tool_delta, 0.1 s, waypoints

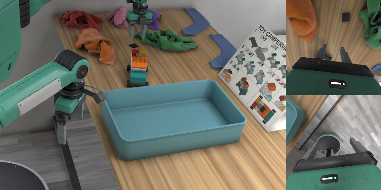R -128 799 948, 0 100 0, -28 0 -96, 110. L 65 911 1777, -1 100 -1, 92 1 39, 48. Base. Camera 1025, 6 57 82, 99 -10 0

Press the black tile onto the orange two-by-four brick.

R501500500 L574526545500501478500 B500500500
